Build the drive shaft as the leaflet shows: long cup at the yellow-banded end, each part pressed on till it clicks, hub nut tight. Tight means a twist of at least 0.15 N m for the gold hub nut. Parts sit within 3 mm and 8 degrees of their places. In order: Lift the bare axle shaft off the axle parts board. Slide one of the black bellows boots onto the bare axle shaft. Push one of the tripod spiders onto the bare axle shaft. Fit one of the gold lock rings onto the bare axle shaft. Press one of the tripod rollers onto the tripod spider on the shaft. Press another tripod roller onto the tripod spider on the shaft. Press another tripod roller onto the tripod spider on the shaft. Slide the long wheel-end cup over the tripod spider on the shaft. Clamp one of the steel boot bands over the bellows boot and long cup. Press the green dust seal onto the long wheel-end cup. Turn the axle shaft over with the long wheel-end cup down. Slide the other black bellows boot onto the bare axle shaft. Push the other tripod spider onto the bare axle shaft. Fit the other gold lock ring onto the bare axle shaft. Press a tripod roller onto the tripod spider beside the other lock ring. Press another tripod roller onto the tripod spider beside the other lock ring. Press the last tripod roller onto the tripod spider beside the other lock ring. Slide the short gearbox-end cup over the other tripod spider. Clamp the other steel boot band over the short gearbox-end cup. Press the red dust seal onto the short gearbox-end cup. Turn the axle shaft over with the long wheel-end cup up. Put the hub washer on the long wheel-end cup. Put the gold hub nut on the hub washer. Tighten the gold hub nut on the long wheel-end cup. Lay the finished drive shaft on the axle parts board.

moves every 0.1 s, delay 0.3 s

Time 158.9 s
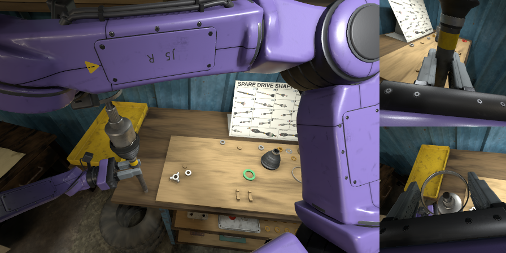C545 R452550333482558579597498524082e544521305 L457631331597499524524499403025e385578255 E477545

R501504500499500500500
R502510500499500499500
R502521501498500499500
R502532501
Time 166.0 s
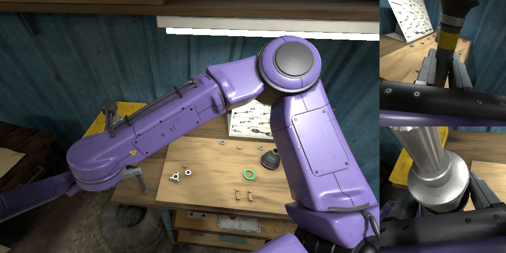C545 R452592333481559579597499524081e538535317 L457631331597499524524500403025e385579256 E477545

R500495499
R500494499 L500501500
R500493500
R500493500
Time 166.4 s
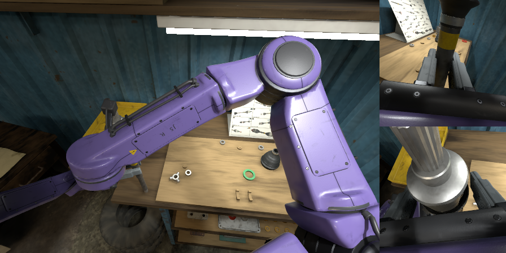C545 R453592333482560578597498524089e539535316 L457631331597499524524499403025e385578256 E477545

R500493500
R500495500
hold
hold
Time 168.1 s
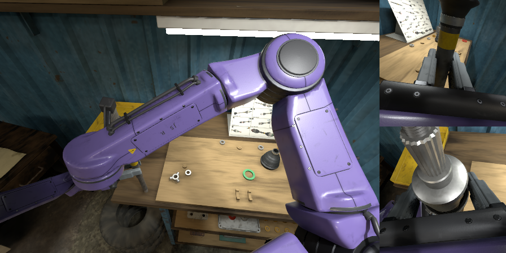C545 R452591333481559579597499525080e539534316 L457631331597499524524500403025e385579256 E477545

R498501502499500500500 L498501502500500500500
R498501503498500501500
hold
L499501501500500500500
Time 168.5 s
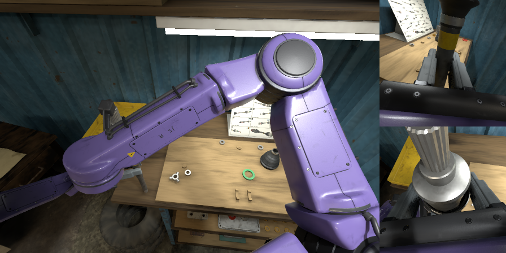C545 R453591333482558580597496524080e537534316 L457631332597500524524500403025e384578257 E477545

hold
hold
R499501501498500502500
R499500502
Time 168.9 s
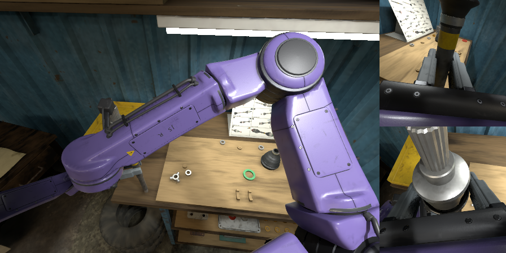C545 R453591333482558579597496524080e538533315 L458631331597500524524499403025e385578256 E477545

R499498502498500502500
R499496502498500502500
R499495501498500503500
R499496501499500502500
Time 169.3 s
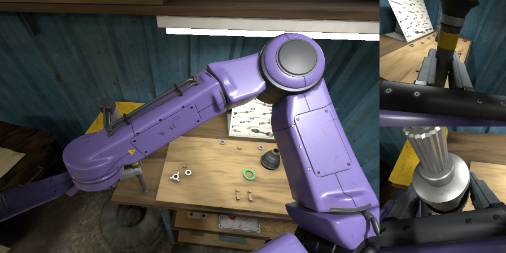C545 R453591333482559579597498524080e539534316 L458631331597500524524500403025e385578256 E477545

R500499500
R500503500
R500505500
R500507501
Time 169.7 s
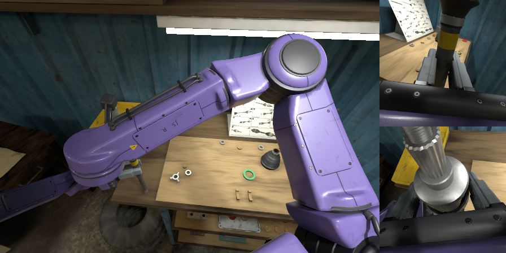C545 R453589333480560577597501524080e540534316 L458631331597500524524499403025e385578256 E477545

R500508501
R500509500
R500511500
R499513501
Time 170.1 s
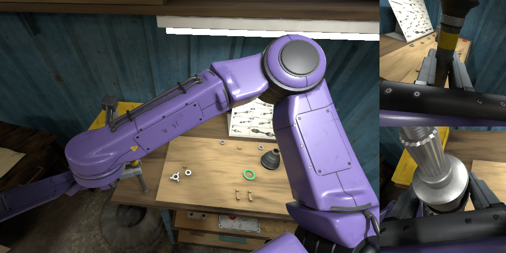C545 R453590333480560578597501524080e540534317 L458631331597500524524499403025e385578256 E477545

R499515502
hold
R498501503498500501500
R498501503
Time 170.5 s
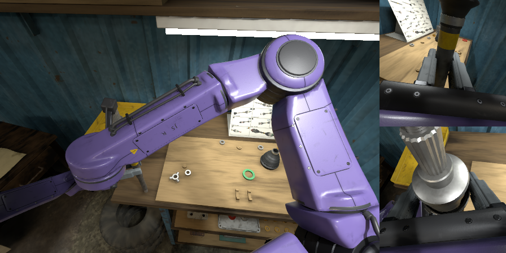C545 R452591333480558579597500524080e539534317 L457631332597500524524500403025e384578256 E477545

hold
hold
hold
hold
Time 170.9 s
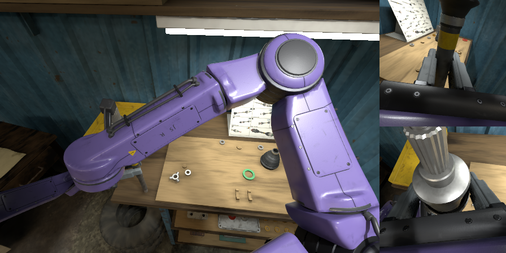C545 R453591333482558579597498524080e538534316 L457631332597500524524500403025e384578256 E477545

R499502501498500501500
R499500501498500501500
R499498500
R499497500
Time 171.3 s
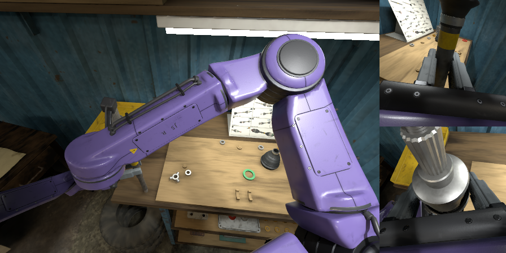C545 R453590333481559579597500524080e539534316 L457631331597500524524500403025e385578256 E477545

R499496500
hold
R499499500
R500503500
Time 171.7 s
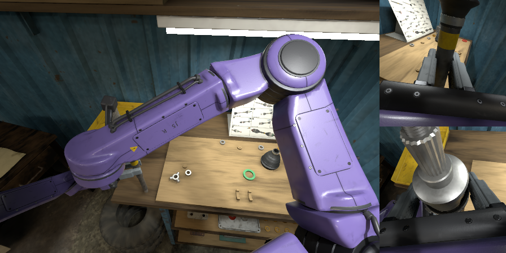C545 R453590333480560578597500524080e540534316 L458631331597500524524499403025e385578256 E477545

R500506500
R500508500
R500510501
R500512501
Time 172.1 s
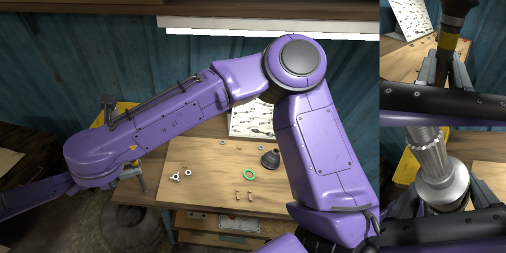C545 R452589333480560578597501524080e540534316 L458631331597500524524500403025e385578256 E477545

R500514502
R500516502
R500518503
R499501503499500500500
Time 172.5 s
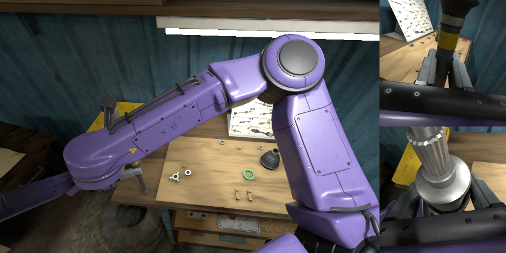C545 R452590333480559579597500525080e539534317 L457631332597500524524500403025e385578256 E477545

R499501504497500500500
hold
hold
hold
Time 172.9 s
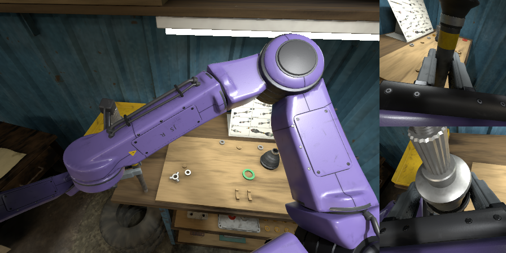C545 R452590333480558579597499525080e538534317 L457631332597500524524501403025e384578257 E477545

hold
R501501501498501501514
R502499502
R502499500
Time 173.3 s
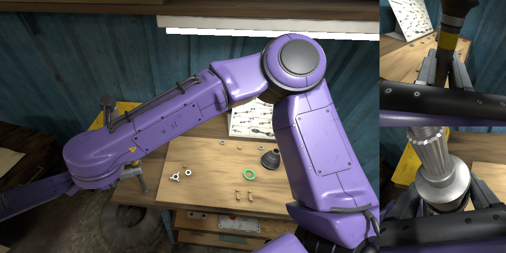C545 R452590333480559578597500525080e539534316 L458631331597500524524500403025e385578256 E477545

R503499495
R505499486
R506500477
R507501470
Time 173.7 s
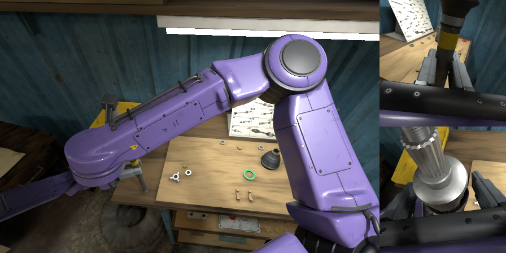C545 R453589333480560577597501524094e541534316 L458631331597500524524499403025e385578256 E477545

R508504467
R509506468
R508507472
R506506479
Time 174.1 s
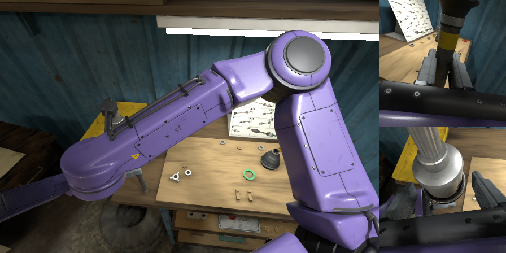C545 R455589326480560577597501524094e540532315 L458631331597500524524500403025e385578256 E477545

R503504487
hold
R501502499
R500501500
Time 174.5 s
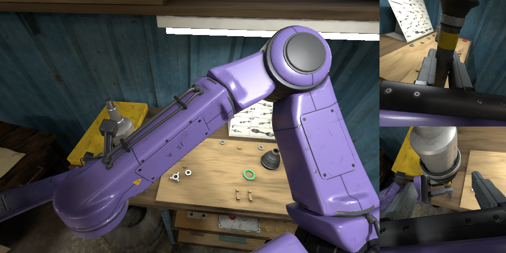C545 R458591315480560577597501524094e537530313 L458631331597500524524500403025e385578256 E477545

hold
hold
R499500505
R497500511
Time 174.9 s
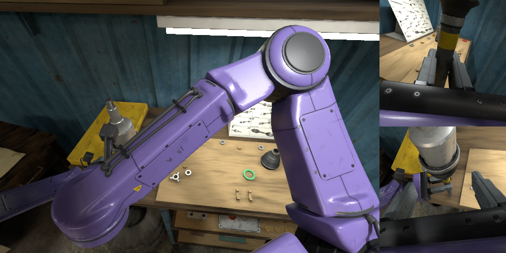C545 R458592314480560577597501524094e537530312 L458631331597500524524500403025e385578256 E477545

R494499523500500499500
R491498531
R491497535501500499500
R491498533501500499500
R493499528
